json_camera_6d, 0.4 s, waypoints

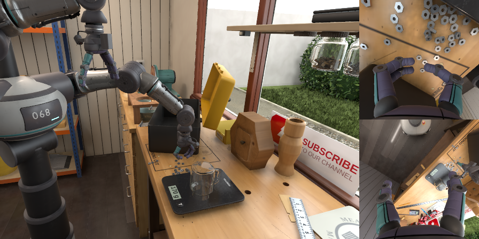R -186 -96 511, -3 93 37, 46 -31 83, 83, tips 0 -50 96, 8 49 97, -8 49 97. L 15 145 817, -3 93 37, -81 19 -55, 13, tips 0 12 84, 8 -12 85, -8 -12 85. Camera 462, 3 -93 -37
{"right": {"position": [-0.186, -0.096, 0.511], "rotation": [-0.888, -0.194, 0.417, 0.459, -0.315, 0.831], "gripper": 0.083, "thumb": [0.000, -0.050, 0.096], "index": [0.008, 0.049, 0.097], "middle": [-0.008, 0.049, 0.097]}, "left": {"position": [0.015, 0.145, 0.817], "rotation": [0.581, 0.318, -0.749, -0.813, 0.190, -0.550], "gripper": 0.013, "thumb": [0.000, 0.012, 0.084], "index": [0.008, -0.012, 0.085], "middle": [-0.008, -0.012, 0.085]}}

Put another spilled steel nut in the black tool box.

{"right": {"position": [-0.186, -0.096, 0.511], "rotation": [-0.888, -0.194, 0.417, 0.459, -0.315, 0.831], "gripper": 0.083, "thumb": [0.000, -0.050, 0.096], "index": [0.008, 0.049, 0.097], "middle": [-0.008, 0.049, 0.097]}, "left": {"position": [0.014, 0.172, 0.829], "rotation": [0.588, 0.315, -0.745, -0.808, 0.193, -0.556], "gripper": 0.013, "thumb": [0.000, 0.012, 0.084], "index": [0.008, -0.011, 0.085], "middle": [-0.008, -0.012, 0.085]}}
